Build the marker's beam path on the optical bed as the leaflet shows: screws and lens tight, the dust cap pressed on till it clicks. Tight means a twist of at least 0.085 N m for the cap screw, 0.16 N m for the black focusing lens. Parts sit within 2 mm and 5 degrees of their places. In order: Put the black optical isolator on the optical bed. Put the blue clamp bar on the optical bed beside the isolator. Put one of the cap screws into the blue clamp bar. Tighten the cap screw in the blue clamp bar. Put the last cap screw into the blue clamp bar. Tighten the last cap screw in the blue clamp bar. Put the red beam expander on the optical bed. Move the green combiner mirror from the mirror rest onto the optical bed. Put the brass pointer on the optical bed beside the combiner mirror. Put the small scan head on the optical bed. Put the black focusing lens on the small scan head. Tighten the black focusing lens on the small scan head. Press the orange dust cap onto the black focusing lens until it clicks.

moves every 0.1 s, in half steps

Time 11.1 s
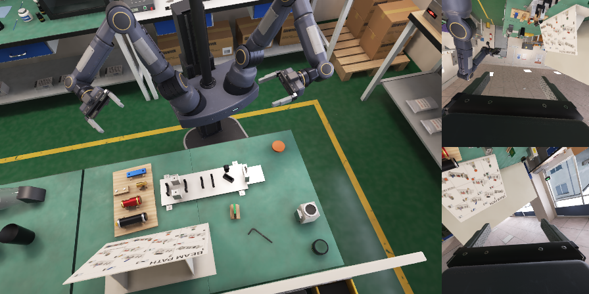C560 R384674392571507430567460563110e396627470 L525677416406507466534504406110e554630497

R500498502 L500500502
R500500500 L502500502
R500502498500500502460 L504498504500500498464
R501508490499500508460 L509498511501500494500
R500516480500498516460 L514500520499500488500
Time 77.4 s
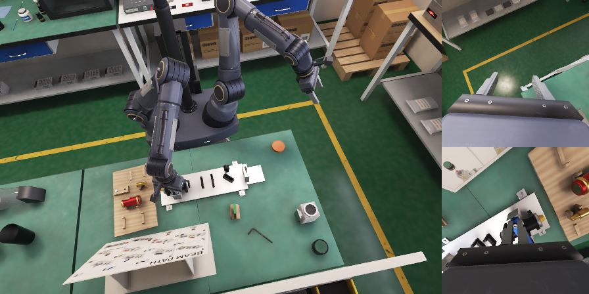C560 R431739345500600500405500530008e445643412 L582697429553584488467508406074e494630487

R498500499500564500500e530526504
R498500499500592500500
R498500499500606500500
R498500499500608500500e540542505
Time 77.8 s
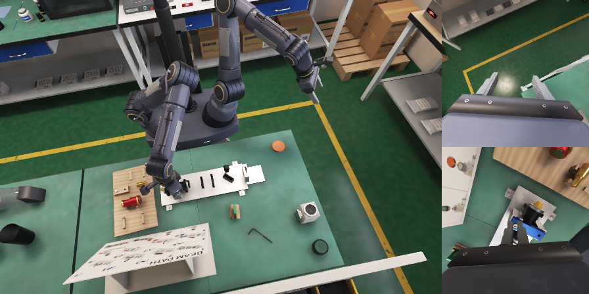C560 R431739345500600500440500580008e452649413 L582697429553584488467508406074e494630487

R498500499499606502500
R498500499499600502500e535542503
R498500499498578499500
R497500501500484500500
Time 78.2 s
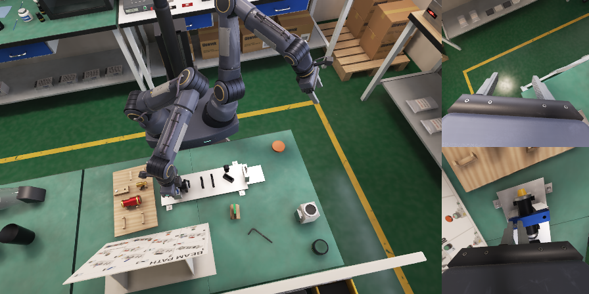C560 R431739345500600500507500600008e459658414 L582697429553584488467508406074e494630487

hold
hold
hold
hold
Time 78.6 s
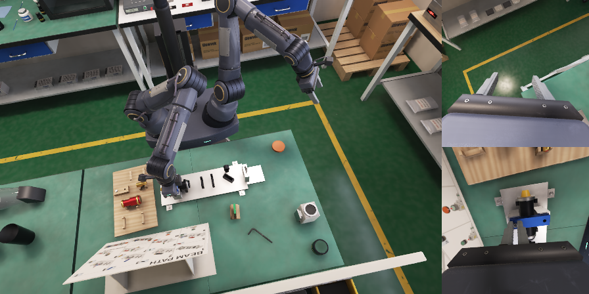C560 R431739345499600500488500599008e457655414 L582697429553584488467508406074e494630487

R497500501500526500500
R497500501500554500500e517526500
R497500501500566500500
R497500501500566500500
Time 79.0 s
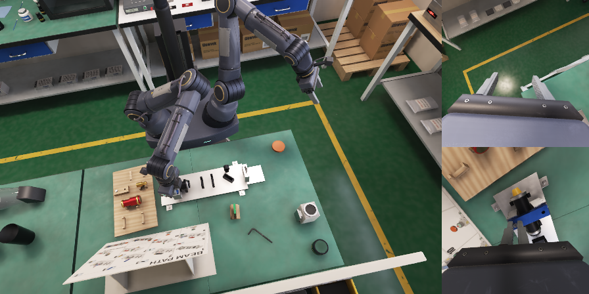C560 R431739345499600500526500596009e460659414 L582697428553584488467508406074e494630487

R497500501500568500500e517526500
R497500501500566500500
R497500501500566500500
R497500501498562499500e515526501
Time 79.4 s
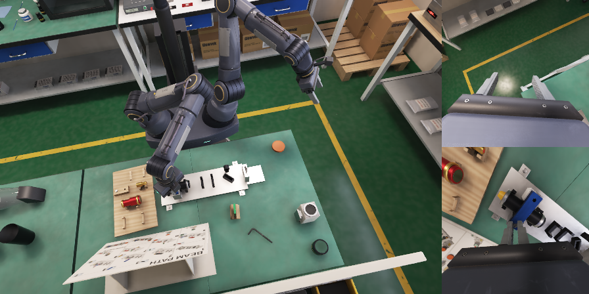C560 R431739344500600501565500576009e463664414 L582697428553584488467508406074e494630487

R497500501498538499500
R497500501500512500500
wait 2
R497500501500500500514
hold
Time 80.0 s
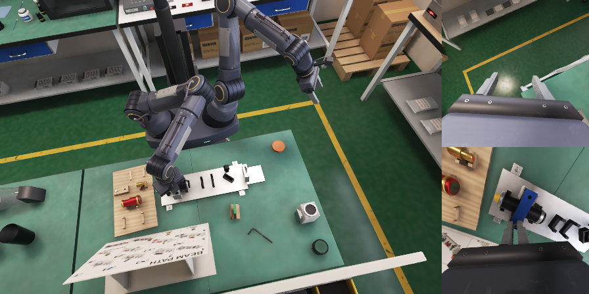C560 R431739344500600500577500564008e464666414 L582697429553584488467508406074e494630487

hold
hold
hold
hold
R499498502
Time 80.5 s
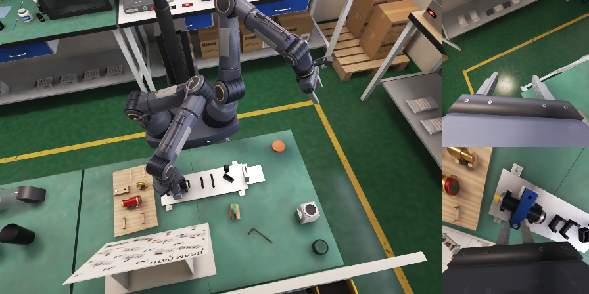C560 R431739344500600500577500564022e464666414 L582697429553584488467508406074e494630487

R499496502
R497490501
R496482501
R493474502500496500500
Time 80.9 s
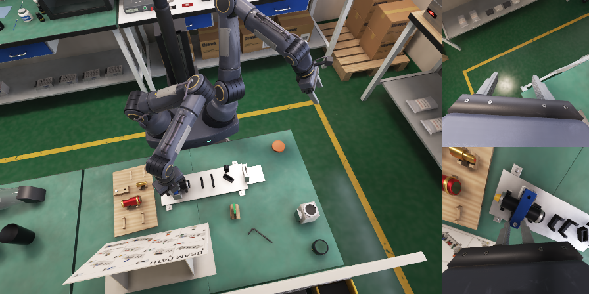C560 R431737345499600500577500564022e464665414 L582697429553584488467508406074e494630487

R489466502500488500500
R478462503500476500500
R465464503500464500500
R452470505500452500500e473462493
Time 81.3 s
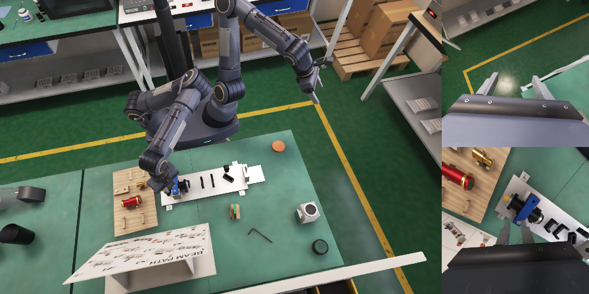C560 R427729345499600500564500577022e460659415 L582697429553584488467508406074e494630487

R441478505501440498500e466458488
R435484505501430498500e456450485
R432490506500426500500e452448486
R432492508500424500500e447448488
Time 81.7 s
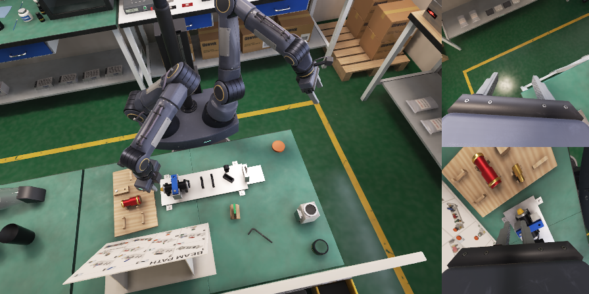C560 R414726346500600500519500598022e451648412 L582697428553584488467508406074e494630487

R430494506500426500500
R428498505500424500500
R430500506500424500500
R430502508499424502500
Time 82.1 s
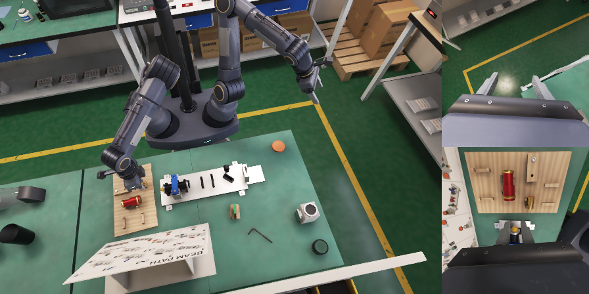C560 R400725347501600500469500595022e436637408 L582697429553584488467508406074e494630487

R432504508499426502500e430464489
R432508506500424500500e426468487
R430510506500424500500
R430514508500424500500
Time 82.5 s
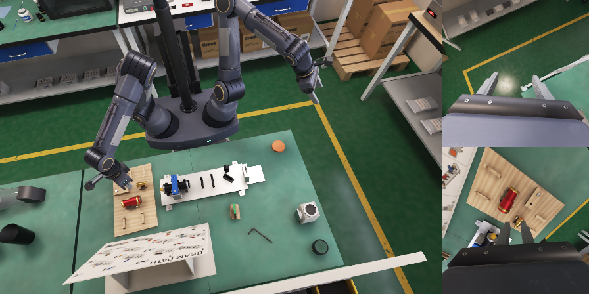C560 R384727348500600500418500558022e419630406 L582697428553584488467508406074e494630487

R430516508500424500500
R434518507500428500500
R439520506500432500500
R449522506500444500500e445498488
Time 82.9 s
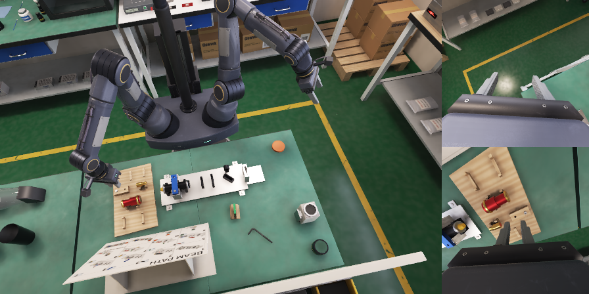C560 R371731349501600500401501513022e400626404 L582697428553584488467508406074e494630487

R461522503499458502500e463502485
R474520502499470502500e475504487
R486516504500484500500e487504489
R493510502500494500500
